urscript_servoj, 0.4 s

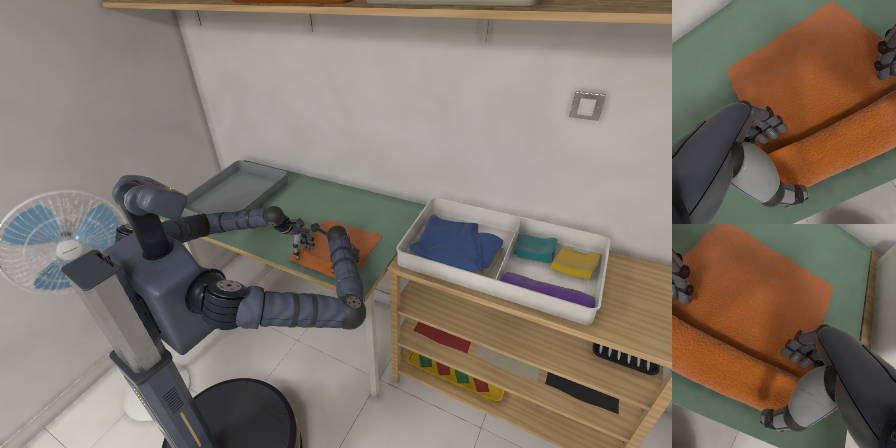R joints 62 42 -66 95 58 -69 47, 585 -156 801, -20 17 -97, 98 11 -18, 71, tips 15 4 124, 21 89 125, 4 89 125, -13 90 121, -28 92 108. L joints 60 20 -67 94 40 -85 75, 566 10 801, -15 -21 -97, -98 -11 18, 71, tips 15 -4 124, 21 -89 125, 4 -90 125, -13 -90 122, -27 -91 109. Torso joints 598. Base. Camera -283 -960 1880, 59 54 -60, 62 -78 -9
servoj([1.0771, 0.7315, -1.1578, 1.6575, 1.0209, -1.2086, 0.8260]) # right
rq_move(68) # right
set_thumb([0.015, 0.004, 0.124]) # right
set_index([0.021, 0.089, 0.125]) # right
set_middle([0.004, 0.089, 0.125]) # right
set_ring([-0.013, 0.090, 0.121]) # right
set_little([-0.028, 0.092, 0.108]) # right
servoj([1.0461, 0.3534, -1.1660, 1.6492, 0.6909, -1.4854, 1.3083]) # left
rq_move(67) # left
set_thumb([0.015, -0.004, 0.124]) # left
set_index([0.021, -0.089, 0.125]) # left
set_middle([0.004, -0.090, 0.125]) # left
set_ring([-0.013, -0.090, 0.122]) # left
set_little([-0.027, -0.091, 0.109]) # left
set_torso([0.598])
set_base([0.000, 0.000, 0.0000])

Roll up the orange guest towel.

servoj([0.9993, 0.7902, -1.1588, 1.7800, 0.8668, -1.1063, 0.9168]) # right
rq_move(69) # right
set_middle([0.004, 0.090, 0.125]) # right
servoj([1.0016, 0.3719, -1.2206, 1.7449, 0.5265, -1.4628, 1.3926]) # left
set_index([0.021, -0.090, 0.125]) # left
set_little([-0.027, -0.092, 0.108]) # left
set_base([0.000, 0.000, 0.0001])
